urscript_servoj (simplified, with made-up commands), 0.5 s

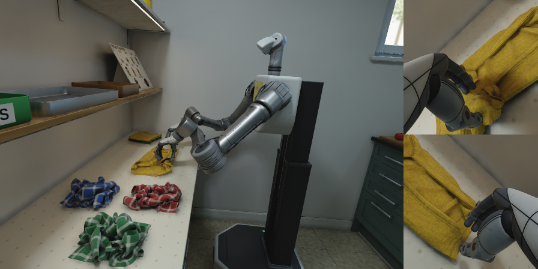R joints 20 37 -35 118 20 -76 39, 597 -209 855, 4 1 -100, 98 21 4, 28, tips 15 28 134, 25 73 135, 7 73 135, -11 73 132. L joints 41 37 -67 116 13 -80 73, 585 65 851, 5 -1 -100, -98 17 -5, 43, tips 14 -21 134, 25 -81 135, 7 -80 135, -12 -81 131. Torso joints 751. Base. Camera 329 1206 1313, 6 -96 -26, -99 -8 7
right: servoj([0.3478, 0.6486, -0.6028, 2.0674, 0.3421, -1.3351, 0.6787])
right: rq_move(185)
right: set_thumb([0.015, 0.028, 0.134])
right: set_index([0.025, 0.073, 0.135])
right: set_middle([0.007, 0.073, 0.135])
right: set_ring([-0.011, 0.073, 0.132])
left: servoj([0.7201, 0.6407, -1.1766, 2.0305, 0.2310, -1.3918, 1.2820])
left: rq_move(149)
left: set_thumb([0.014, -0.021, 0.134])
left: set_index([0.025, -0.081, 0.135])
left: set_middle([0.007, -0.080, 0.135])
left: set_ring([-0.012, -0.081, 0.131])
set_torso([0.751])
set_base([0.000, 0.000, 0.0000])

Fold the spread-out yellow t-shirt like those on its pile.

right: servoj([0.3714, 0.6608, -0.5860, 2.1067, 0.3744, -1.3884, 0.6862])
right: set_thumb([0.015, 0.029, 0.134])
right: set_index([0.025, 0.074, 0.135])
left: servoj([0.7471, 0.6504, -1.1470, 2.0829, 0.2756, -1.4499, 1.2738])
left: set_thumb([0.013, -0.021, 0.134])
left: set_ring([-0.011, -0.081, 0.132])
